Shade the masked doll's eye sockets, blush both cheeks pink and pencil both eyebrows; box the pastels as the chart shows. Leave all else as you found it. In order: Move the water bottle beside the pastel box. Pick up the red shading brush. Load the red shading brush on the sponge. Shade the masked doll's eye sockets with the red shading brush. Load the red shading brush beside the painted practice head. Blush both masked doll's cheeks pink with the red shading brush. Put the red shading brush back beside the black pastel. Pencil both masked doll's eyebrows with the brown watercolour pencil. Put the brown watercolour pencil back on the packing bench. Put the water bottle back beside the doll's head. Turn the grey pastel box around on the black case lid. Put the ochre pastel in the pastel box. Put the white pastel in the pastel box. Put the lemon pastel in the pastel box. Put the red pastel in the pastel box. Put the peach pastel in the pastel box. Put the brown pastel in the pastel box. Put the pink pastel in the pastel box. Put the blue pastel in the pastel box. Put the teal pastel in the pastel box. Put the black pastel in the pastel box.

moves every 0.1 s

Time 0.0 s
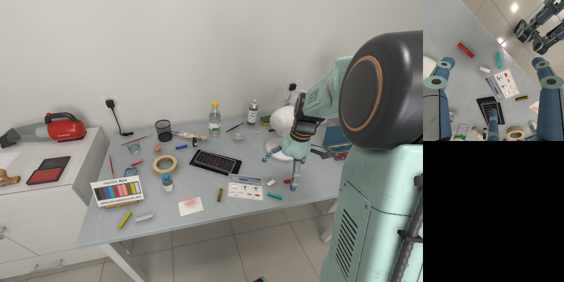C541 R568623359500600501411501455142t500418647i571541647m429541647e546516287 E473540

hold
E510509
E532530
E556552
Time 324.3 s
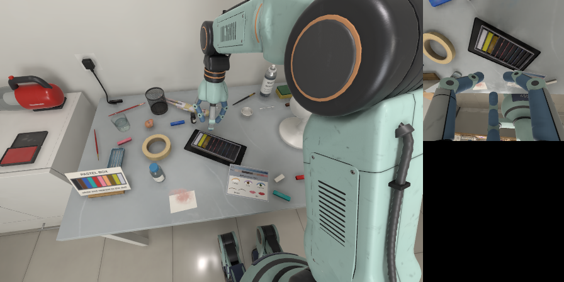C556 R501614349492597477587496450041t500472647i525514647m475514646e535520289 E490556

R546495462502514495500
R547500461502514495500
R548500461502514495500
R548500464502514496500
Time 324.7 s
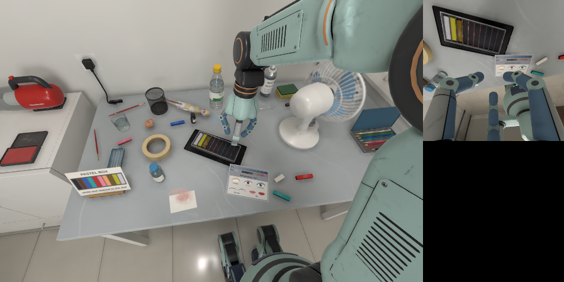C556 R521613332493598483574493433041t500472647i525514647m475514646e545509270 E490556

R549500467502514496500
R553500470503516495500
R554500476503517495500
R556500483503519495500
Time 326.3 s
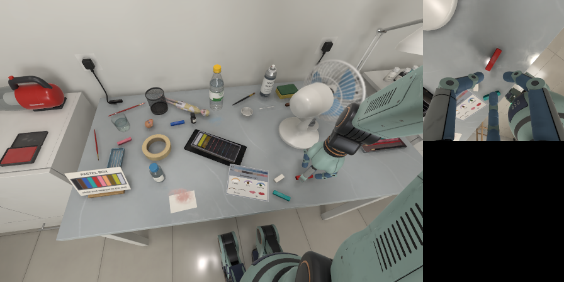C556 R581637313500600500512500401041t500472647i525514647m475514646e554507266 E490556

hold
hold
R503511502501500500500
R507522503502500500500
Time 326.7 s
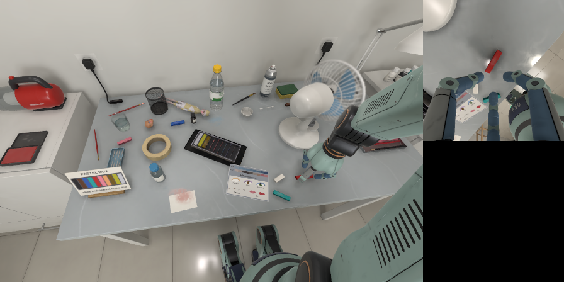C556 R582640314500600501513501401041t500472647i525514647m475514646e554508268 E490556

R508528504502499501500
R507530503502499501500
R504526502
R502519501
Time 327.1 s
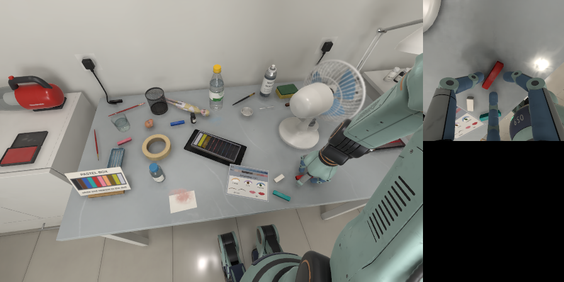C556 R585651315499600503513503401041t500472647i525514647m475514646e560513279 E490556

R500510500
hold
hold
Rt500512500i490495501m509495501
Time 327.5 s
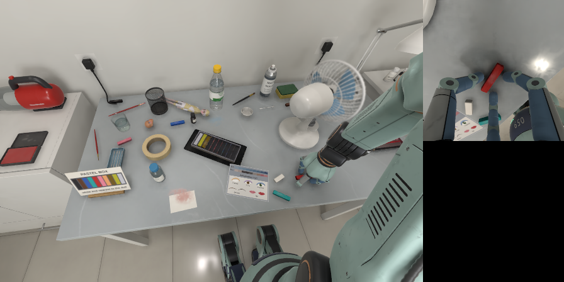C556 R585653315500600503513503401040t500472647i524513646m475514646e561514281 E490556

hold
Rt500506500i491495500m509495500
Rt500503500
Rt500504498i497498498m503498498
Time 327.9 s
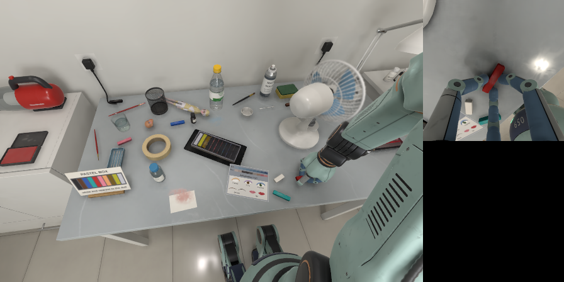C556 R585653315500600503514503401020t500481647i515509646m484509647e561514281 E490556

Rt500507497i494496497m506496497
Ri494496496m506496496
Rt500507497i494495497
Rm504496498
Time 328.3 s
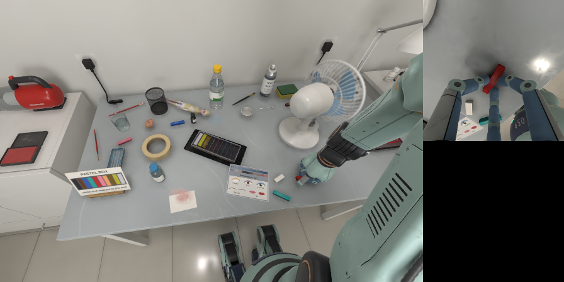C556 R585653315500600503513503401015t500483646i512509645m488509644e561514281 E490556

Ri497496499m502496499
R500501499500500500500
hold
Ri498495498m502495499
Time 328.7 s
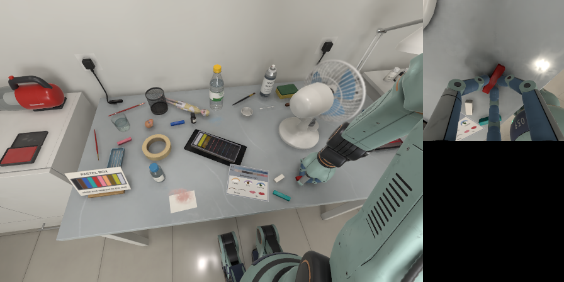C556 R585653315500600504514504401015t500483646i512509645m488509645e561514281 E490556

R500494500
R499483501
R493471503500498500500i496496498m504497498
R485461505500495500500
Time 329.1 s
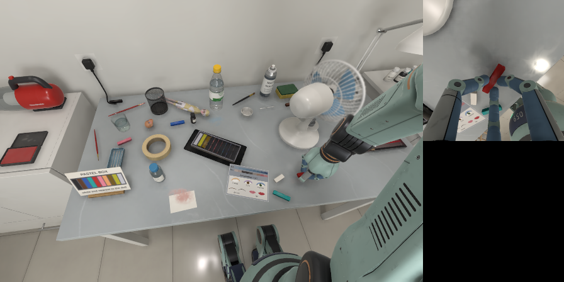C556 R583644316500600504516504401015t500483646i512509645m488509645e558511275 E490556

R477453507500492499500
R474451508499490499500
R472450508499490500500
R470452508499490501500m502496498
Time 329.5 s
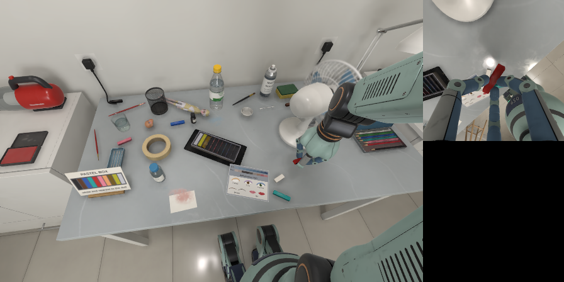C556 R571623319501600503530503404014t500483646i511509645m489509645e549505257 E490556

R462461507499486501500
R452475506499481500500
R446487504499478500500
R443496501499476500500
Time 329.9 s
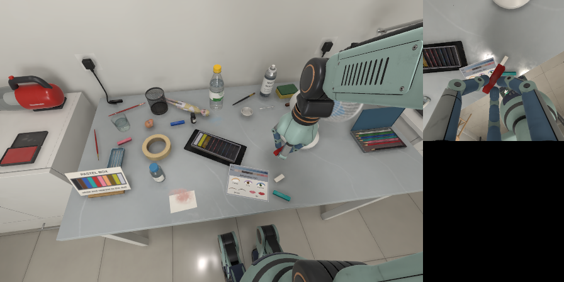C556 R550613321501600502555501417014t500483646i511509645m489509645e548503248 E490556

R441501501499474501500
R441506503499473501500
R446513512499477501500
R454520526499483501500i497495498m501495499
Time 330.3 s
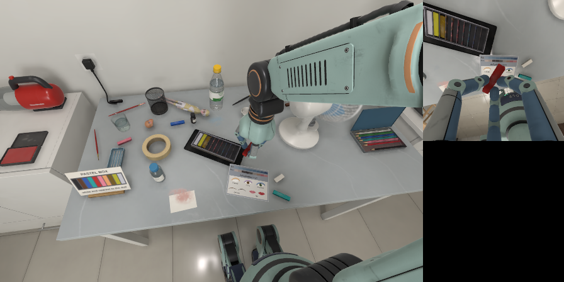C556 R526616325501600501581500441014t500483646i511509645m489509645e549504254 E490556

R461526537499488501500
R466528540499491501500i497496497m503497498
R468527538500491501500
R471525535500492501500
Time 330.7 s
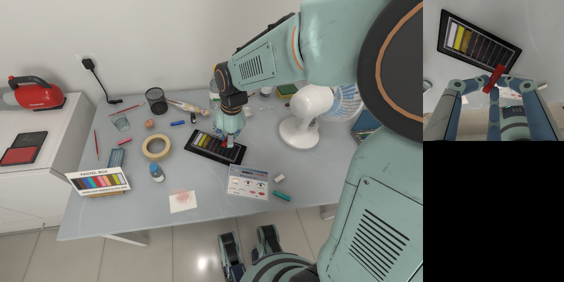C556 R512627341501600500588499453014t500483646i511508644m489509644e540512275 E490556

R476521529500494501500
R483515521500495501500
R491509512501497501500
R496504505
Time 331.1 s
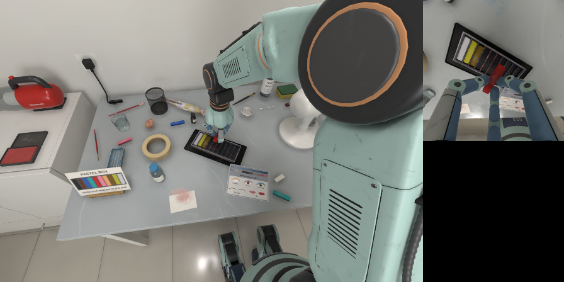C556 R506632349501600500591499459014t500483646i511508644m489509644e535518286 E490556

hold
R500501500
hold
hold
Ri498496499m501496499
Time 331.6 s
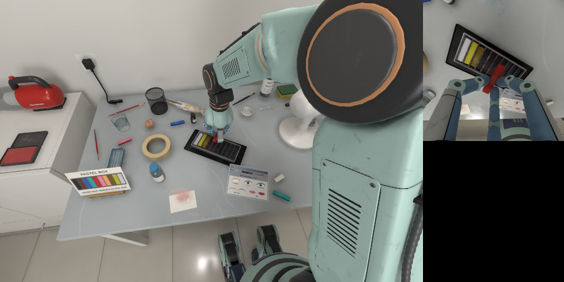C556 R506632349500600500591500459014t500483646i511508644m489509644e535518286 E490556

hold
hold
R501503501496500499500
R501506501491499497500
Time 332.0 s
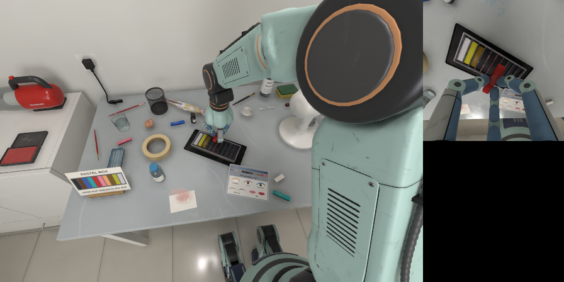C556 R506633350501600498591499459014t500483646i511509645m489509644e534519287 E490556

R501510502487498495500
R501512502483498493500
R501514502481498492500
R501515503480498493500
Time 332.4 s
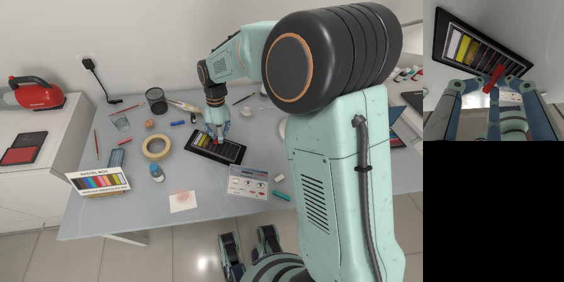C556 R507638350511596474591480464014t500483646i511509645m489509644e529530299 E490556

R501513502483498494500
R501511501487498496500
R501511500493499498500
R501512500498500499500
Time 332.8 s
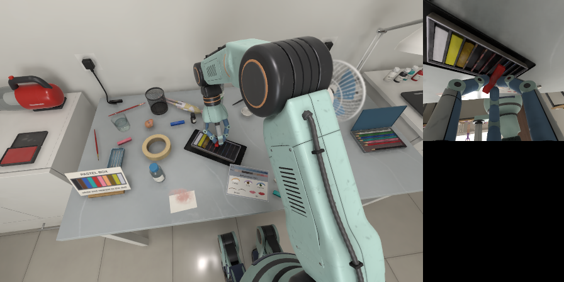C556 R507643350517588457590468471014t500483646i511509645m489509644e526542309 E490556

R500512500
R499509500
R497506501
R496503502
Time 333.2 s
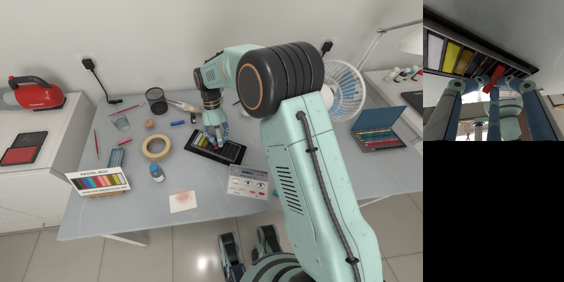C556 R507647350517588456590468471014t500483646i511509645m489509644e525545310 E490556

R497500502502501503500
R500498501504503507500
R503499499506505511500
R504501499508505513500
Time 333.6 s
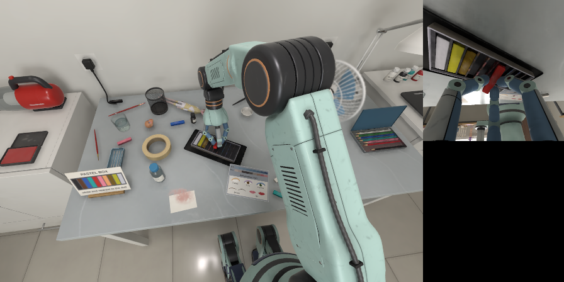C556 R506647350508592461591478466014t500483646i511509645m489509644e528541308 E490556

R504504499510505513500
R505505499511505511500
R504504499508503507500
R502501500
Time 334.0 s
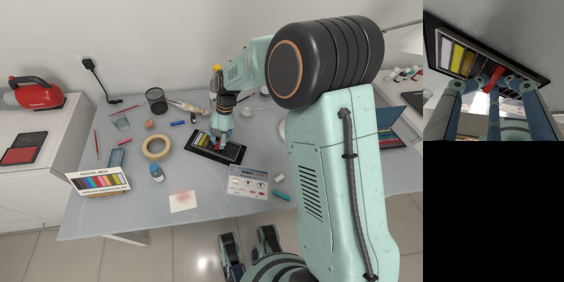C556 R508649350491596474591497459014t500483646i511509644m489509644e533533304 E490556

hold
hold
Rm502497498
Rt500504498i500498499m500498499
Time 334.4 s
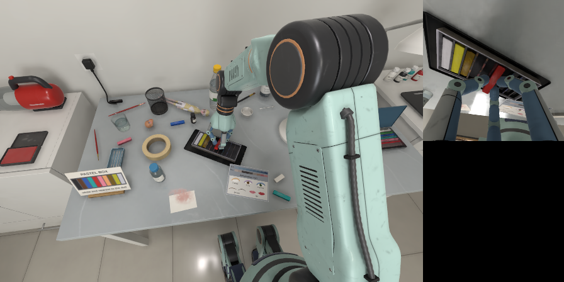C556 R508649350491596474591498459014t500483646i511509644m489509644e534533303 E490556

Rt500498500i505501501m495501501
Rt500495500i508502502m492502502
Rt500495500i509502502m492502502
hold
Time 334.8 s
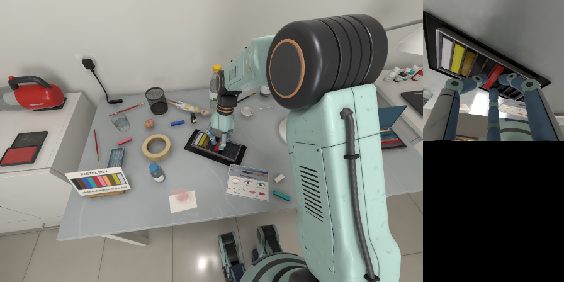C556 R508649350491596474591498459025t500479646i517510646m482510646e534533303 E490556

Ri503501501
Ri502501501
hold
Ri502502501
hold
R500499500i503502501
R500490500
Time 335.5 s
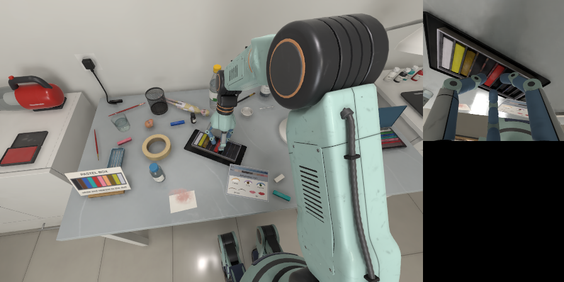C556 R508648350491596474591498459030t500477646i520512647m480511646e534533303 E490556

R501478500t500494500i507504500m495503500
R504465500502495500500i505503500
R507455499504490501500i503502500
R508449498505488502500
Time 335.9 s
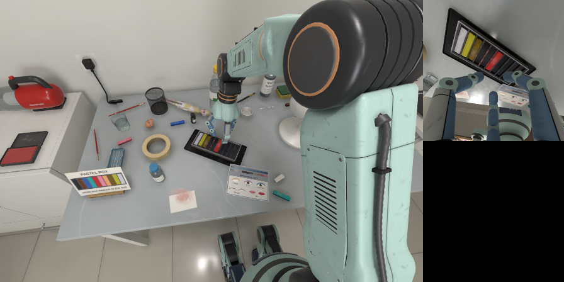C556 R510632350492597477595500467041t500471646i525515647m476514646e536526296 E490556

R510445498506487501500
R510444498506486501500
R510444498505486501500
R510444499505486500500
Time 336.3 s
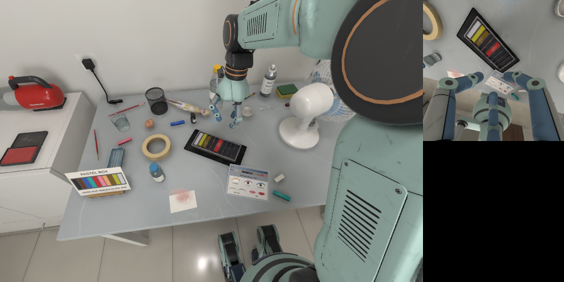C556 R514610349494599484599504485041t500471646i525515647m475514646e540515283 E490556

R510444499505486500500
R510444499505486500500
R510445498505486499500
R510446499505486499500
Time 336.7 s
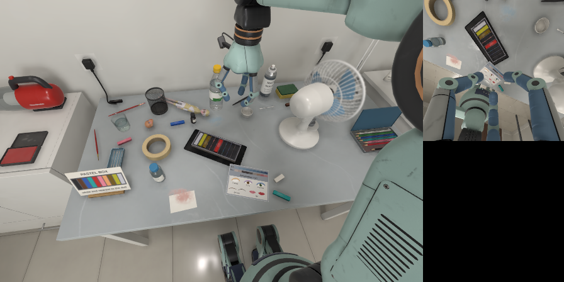C556 R519583349497600493600503509041t500471646i525515647m475514646e544510272 E490556

R510446499505487499500
R510450499504488499500
R508458499503489499500
R505468500503492499500
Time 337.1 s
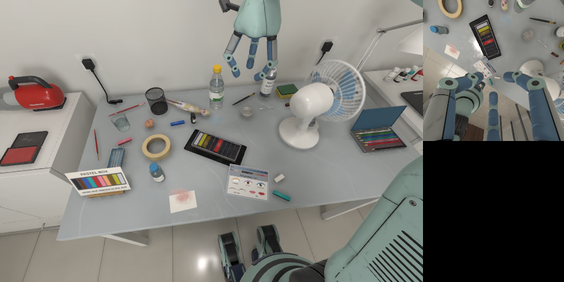C556 R523563348499600499596501527041t500471646i525515647m475514646e545507266 E490556

R503479500502495499500
R502490499
hold
hold
hold
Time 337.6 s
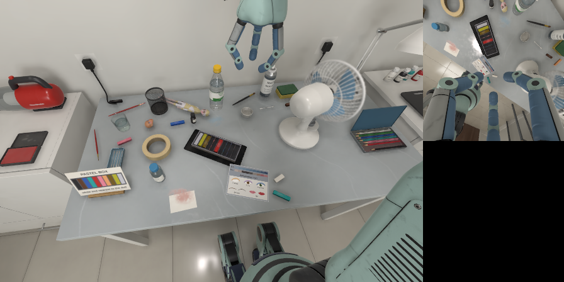C556 R523559348500600500596500529041t500471646i525515647m475514646e546507265 E490556

B500499500
B501496500
B502493499
R501500501 B503489499
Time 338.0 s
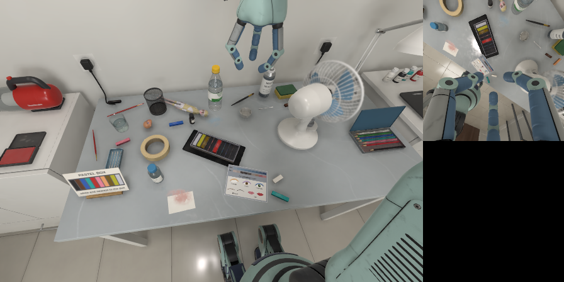C556 R523559348500600500596500529041t500471646i525515647m475514646e545507265 E490556

B504484499
B505481499
B506477498
B506474498
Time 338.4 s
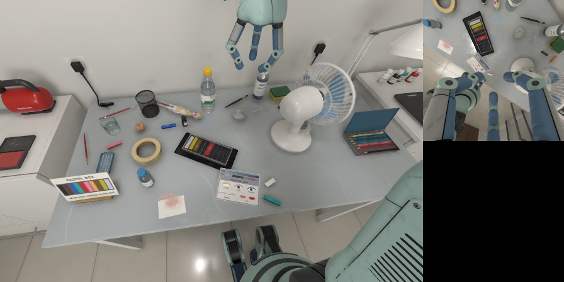C556 R523559348500600500596500529041t500471646i525515647m475514646e545507265 E490556

R500500500500499500500 B507471497
B508469497
B508467497
B508465498
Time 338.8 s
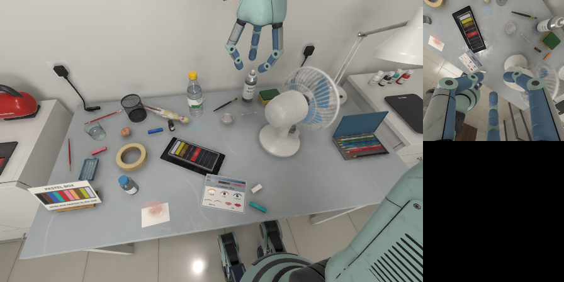C556 R523559348500600500595500530041t500471646i525515647m475514646e544507264 E490556

B509463497
B510462497
B510461497
B510461497
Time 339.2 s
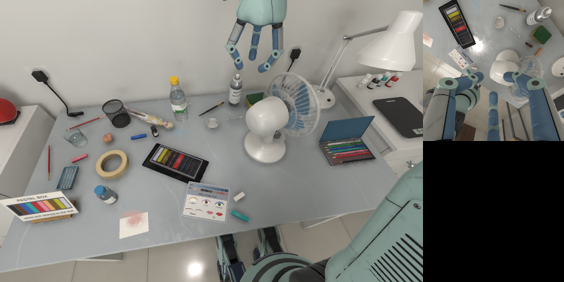C556 R523559348500600500595500530041t500471646i525515647m475514646e546507265 E490556

B509462497
R500500500 B509462497
B509463497
B509465497
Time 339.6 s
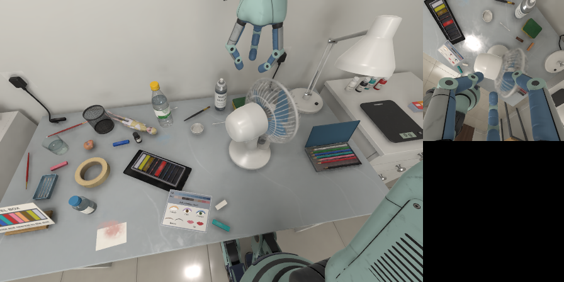C556 R523559348500600500595500530041t500471646i525515647m475514646e544507265 E490556

B509466497
B508469497
B507472498
B506474498
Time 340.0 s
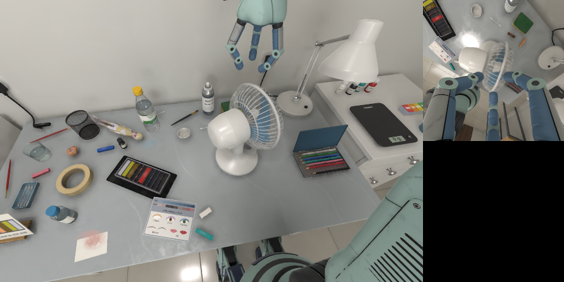C556 R523559348500600500595500530041t500471646i525515647m475514646e546507265 E490556

B505477498
B505481498
B504484499
B503488499
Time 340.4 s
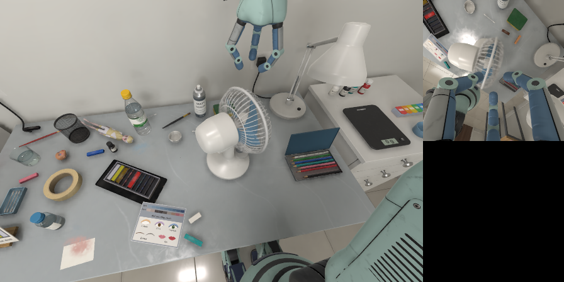C556 R523559348500600500595500530041t500471646i525515647m475514646e545507265 E490556

B502492500
hold
hold
hold
